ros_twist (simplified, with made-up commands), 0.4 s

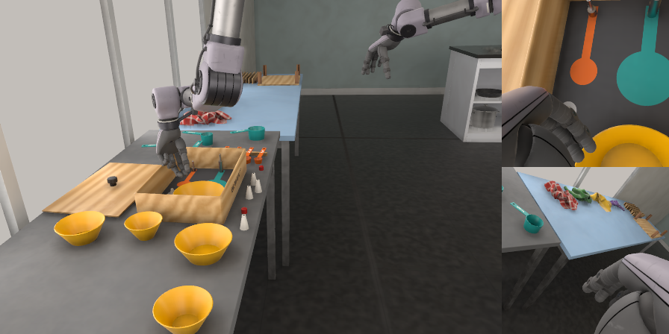R 311 -368 340, 0 0 -100, 100 0 0, 96, tips 15 -12 123, 26 105 124, 5 106 125, -16 106 122, -40 102 103. L 302 339 113, -61 -16 -78, -76 -18 63, 26, tips 15 -26 124, 22 -68 125, 5 -67 125, -11 -40 65, -27 -37 59. Base. Camera -799 552 573, 86 -34 -38, -38 -92 -4

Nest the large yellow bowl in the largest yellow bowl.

right_twist: {linear: {x: 0.000, y: 0.000, z: 0.000}, angular: {x: 0.00, y: 0.00, z: 0.00}}
right_gripper: {position: 0.096}
right_thumb: {thumb_x: 0.000, thumb_y: 0.000, thumb_z: 0.000}
right_index: {index_x: 0.000, index_y: 0.000, index_z: 0.000}
right_middle: {middle_x: 0.000, middle_y: 0.000, middle_z: 0.000}
right_ring: {ring_x: 0.000, ring_y: 0.000, ring_z: 0.000}
right_little: {little_x: 0.000, little_y: 0.000, little_z: 0.000}
left_twist: {linear: {x: -0.217, y: 0.034, z: 0.075}, angular: {x: 0.04, y: -0.12, z: -0.07}}
left_gripper: {position: 0.027}
left_thumb: {thumb_x: 0.000, thumb_y: 0.000, thumb_z: 0.000}
left_index: {index_x: 0.000, index_y: 0.000, index_z: 0.000}
left_middle: {middle_x: 0.000, middle_y: 0.000, middle_z: 0.000}
left_ring: {ring_x: 0.000, ring_y: 0.000, ring_z: 0.000}
left_little: {little_x: 0.000, little_y: 0.000, little_z: 0.000}
cmd_vel: {linear: {x: 0.000, y: 0.000}, angular: {z: 0.000}}
